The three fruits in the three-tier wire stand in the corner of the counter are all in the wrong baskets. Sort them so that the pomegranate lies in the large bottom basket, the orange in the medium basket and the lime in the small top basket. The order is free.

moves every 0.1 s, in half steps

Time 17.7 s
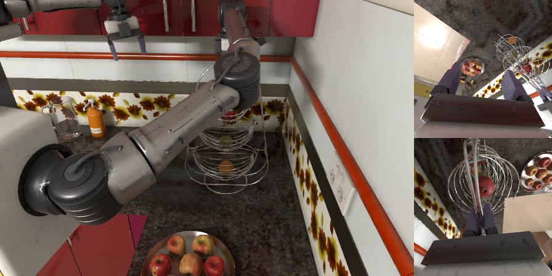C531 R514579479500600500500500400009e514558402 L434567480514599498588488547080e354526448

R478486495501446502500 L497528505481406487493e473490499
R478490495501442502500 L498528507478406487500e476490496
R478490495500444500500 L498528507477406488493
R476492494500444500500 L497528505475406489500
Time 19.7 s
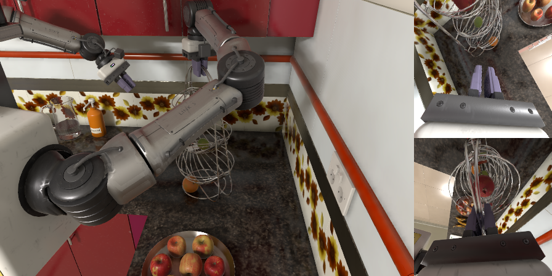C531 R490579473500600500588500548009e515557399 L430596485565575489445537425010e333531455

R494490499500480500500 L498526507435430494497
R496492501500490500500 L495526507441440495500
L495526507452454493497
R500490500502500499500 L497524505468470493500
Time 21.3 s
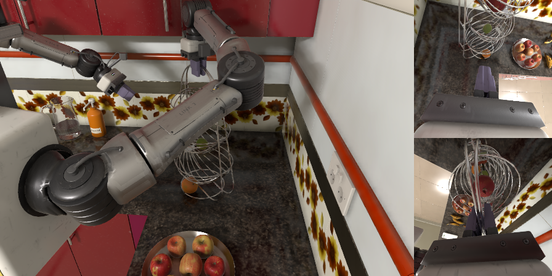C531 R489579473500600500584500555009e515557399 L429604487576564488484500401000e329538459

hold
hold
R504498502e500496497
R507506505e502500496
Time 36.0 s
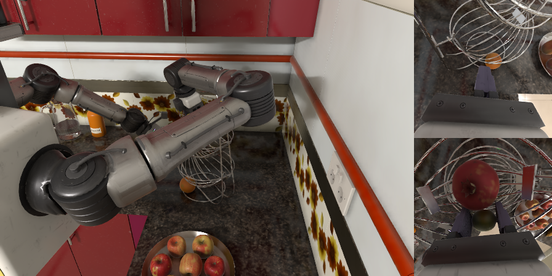C531 R485618469523596515553500415047e521566395 L459660485575564487483500402000e361584468

hold
hold
R499500498500500500511
hold
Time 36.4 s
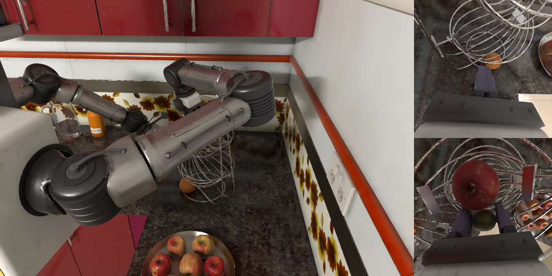C531 R485618469523596515553500415047e521566395 L459660485575564487483500402000e361584468

hold
R500502500
hold
hold
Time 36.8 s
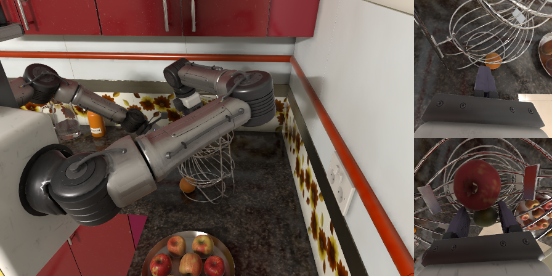C531 R485619469523596515553500415058e521566395 L459660485575564487483500402000e361584468

R497494500
R495478497
R491460495502500496500
R485442492503500495500
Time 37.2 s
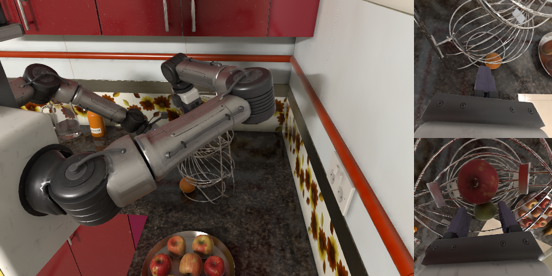C531 R484613468525596516553500415058e520564395 L459660485575564487483500402000e361584468

R476434486505500491500
R465434477510500484500
R453446472515500477518e480452504
R442468465520500471500
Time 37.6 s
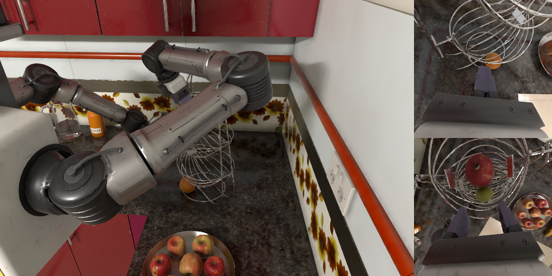C531 R476600463537590524553500415058e518556395 L459660485575564487483500402000e361584468

R440500462520500468500 L504504499
R437536462519500466500 L516516497
R443566469515500472500 L529526494
R458598481512500483500e462532558 L537532495
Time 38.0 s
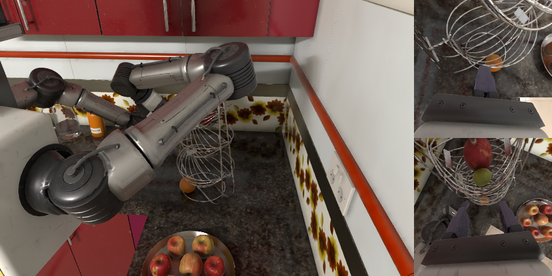C531 R464609456555576534553500415064e510553403 L463664484575564487483500402000e364587467

R476618494506498492500e473554551 L536536496500500497500
R487626500502498496500e480568545 L528536503499500493500
R488628505500498497500e481576542 L519534507499500490500
R490630506502498499500e480580538 L519532513498500488500
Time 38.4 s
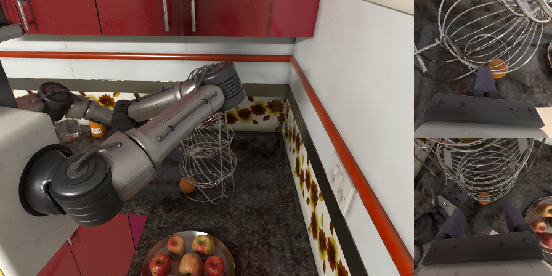C531 R460636457558573537554499416076e505566414 L468671485578560486482500402000e369598464

R491628505502496499500e479578534 L522528513498500488500
R493624504e479580528 L526528515498500488500
R491612505e478576524 L524524514498500488500
R493594504502498499500 L520518512498500491500
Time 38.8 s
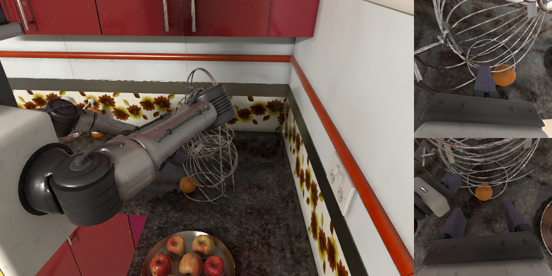C531 R459661458558572538555500417076e500583420 L473676488583553485482500402000e373610459

R494568502 L513512510499500493500
R497542503
R500522503 L501502502500498500500
R500508500
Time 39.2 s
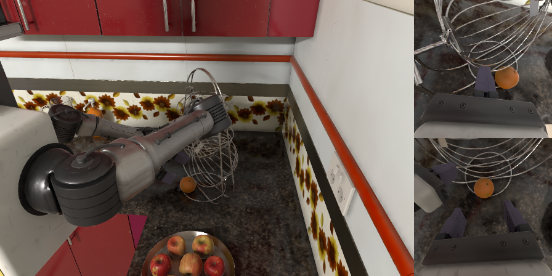C531 R458669458558572539556500417076e497591421 L474677489584552485482500402000e376614456

hold
hold
hold
R508510506500500500503e506512495
R519522513498502501500e517528486
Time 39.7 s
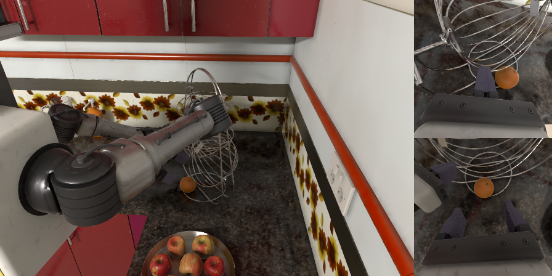C531 R459670458558572539556500417076e498592421 L474677489584552485483500402000e375614457

R532540520498504501500e517540483
R542550525498506501500e514532486
R544552528500506500500e504530492
R540548526501506502500e501526494
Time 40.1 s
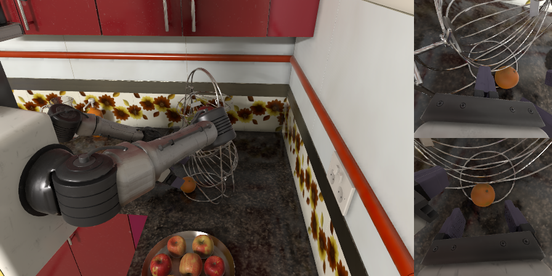C531 R467679463559573536553499415079e500599418 L474677489584552485483500402000e375614457

R534540521500504503500
R527532517e508528488 L503500500
R522526513500500500500e510534484
R522528510e507530486
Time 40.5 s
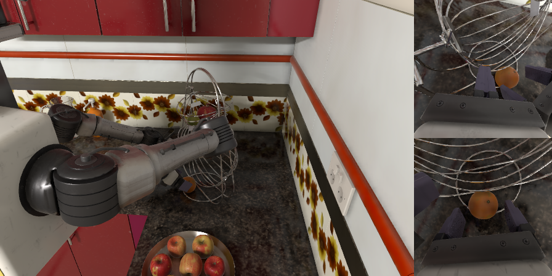C531 R473687467559573534551500414079e502605416 L475677489584552485483500402000e376614457

R522526513
R520524512
R516520510
R514516507
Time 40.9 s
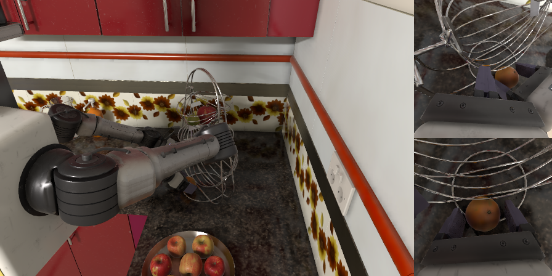C531 R477692469559573535551500414079e502608415 L475677489584552485483500402000e376614457

hold
hold
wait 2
R500500500500500500497
R500500500500500500496
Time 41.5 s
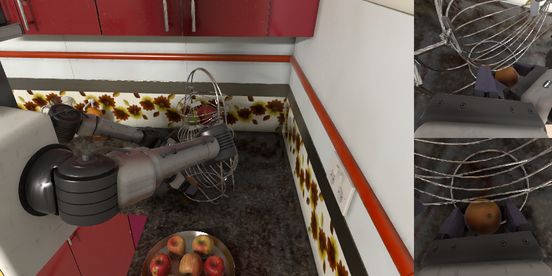C531 R478693470559573535551500414079e502609414 L475677489584552485483500402000e376614457

hold
hold
R501500502500500500497
hold
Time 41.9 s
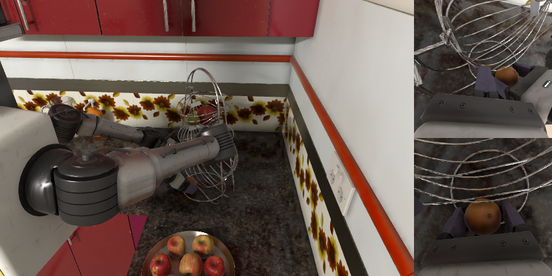C531 R478693470559573535551500414072e502609414 L475677489584552485483500402000e376614457

R500500500500500500497
hold
R500500500500500500497
hold
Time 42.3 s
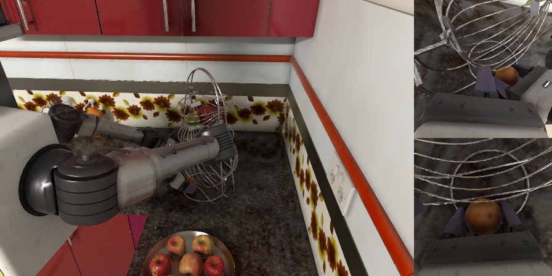C531 R477693470559573535551500414066e502609414 L475677489584552485483500402000e376614457

R500500500500500500497
hold
R499498498
R491488495
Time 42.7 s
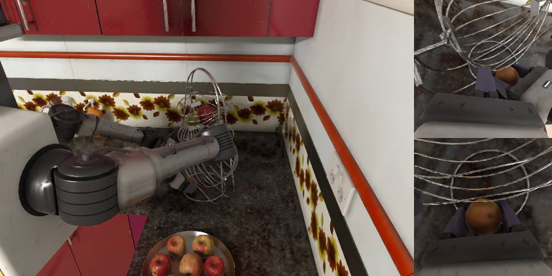C531 R477693470559573535551500414064e502609414 L475677489584552485483500402000e376614457

R480476488
R473466483
R469464479502500499500 L500498500
R469462479502500496500e493482511 L494490492501502504500
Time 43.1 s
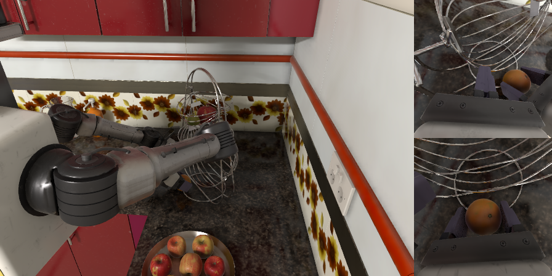C531 R472687466559573535551500414064e502607415 L475677489584552485483500402000e375614457

R471464480503500495500e490480513 L486482486502506509500
R472464482503500495500 L479474484503504513500
R472466479503500495500 L476468484503502513500
R473462481504500492500 L474464485503500513500
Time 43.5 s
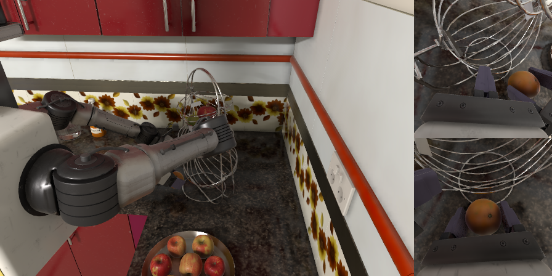C531 R466679462561570537551500414064e501603417 L471672485579559484480500402000e371603462

R475460482504502492500 L474462491502500512500
R479458481504502492500 L465458498501500510500
R483456483505500491500e491482511 L457450505
R488450486507500489500e493472511 L463434505
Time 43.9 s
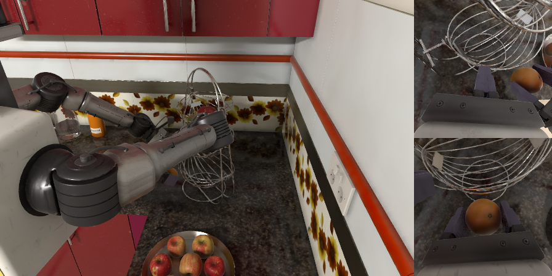C531 R462671458566565539551500414064e499600419 L463663484576564485481500402000e365589466

R494446490507500489500e496470508 L477420504
R501446492507500489500e501470504 L494408499
R505444493507500486500e501468504 L507400496
R506444495507500486500e498470504 L512398495
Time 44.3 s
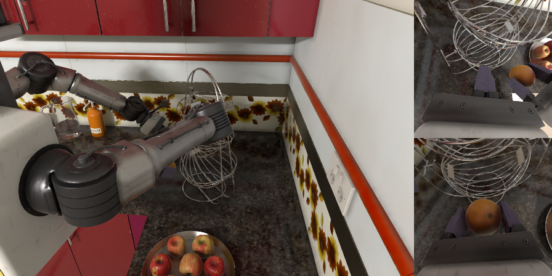C531 R461659456571557542551500414064e498594420 L461645484576564485481500402000e361573467

R506444495507500486500e500470503 L513406494
R508444494508500488500e503468500 L525440492
R508444494508500488500e497454505 L538482492
R509446495507502486500e482434513 L540516492
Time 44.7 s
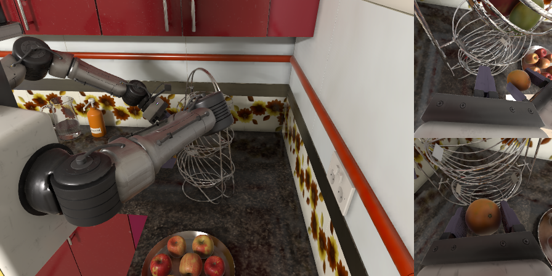C531 R462647455575548545551500414064e498586421 L466632483575564485480500402000e364563464

R506448495505502488500e479428512 L536530496499500496500
R503460497505500491500e485444507 L527534504498500491500
R503474497503500495500e490464503 L520534509498500488500
R502488499e490480503 L516528507499500490500
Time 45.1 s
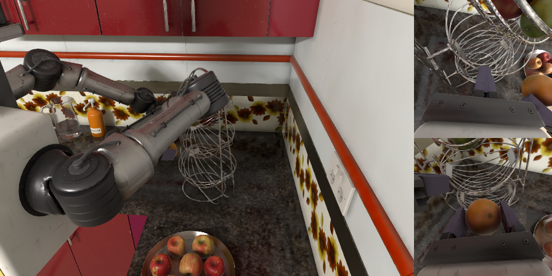C531 R464639454579541546551500414064e495575423 L472638483578560484480500402000e368573464

Re496494501 L511518507499500493500
R500498500 L507508505499500496500
hold
L500500500
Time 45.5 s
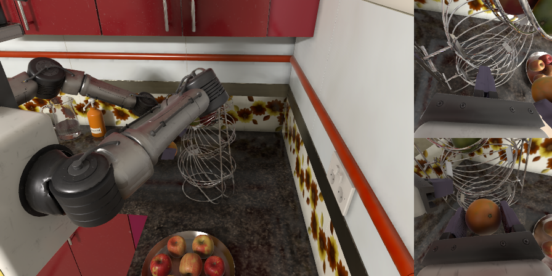C531 R464638454579541546551500414064e494574423 L474641484580557484480500402000e368578465

hold
hold
hold
hold
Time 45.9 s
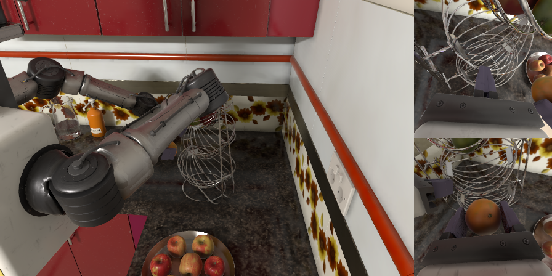C531 R464638454579541546551500414064e494574423 L474641484580557484480500402000e368578465

hold
hold
hold
hold
